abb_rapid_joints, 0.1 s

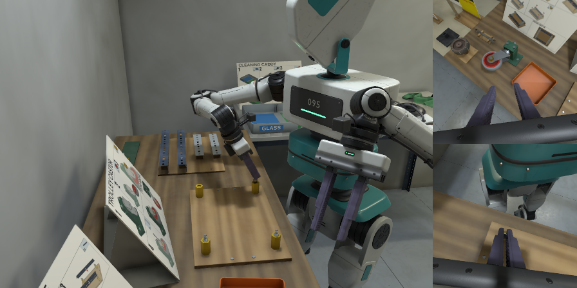R joints 67 48 -71 125 -74 98 -83, 250 -145 88, -43 15 -89, 34 94 -1, 6. L joints 78 63 -46 113 -110 107 53, 504 364 270, 48 13 -87, 26 -97 0, 43. Torso joints 375. Base. Camera 1032 738 728, -52 -75 -41, -82 58 -2
T_ROB_R: MoveAbsJ [67.1,48.4,-70.7,124.7,-73.7,97.9,-83.1], vmax, fine, tool0;
T_ROB_R: g_MoveTo 6.1;
T_ROB_L: MoveAbsJ [77.6,63.0,-45.9,112.9,-110.0,106.7,52.9], vmax, fine, tool0;
T_ROB_L: g_MoveTo 42.6;
Set_torso [374.8];
Set_base [0.0,0.0,0.0];

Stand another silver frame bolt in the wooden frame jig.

T_ROB_R: MoveAbsJ [66.1,48.5,-71.2,124.7,-74.9,97.2,-83.6], vmax, fine, tool0;
T_ROB_R: g_MoveTo 0.0;
Set_base [-0.1,0.0,0.0];
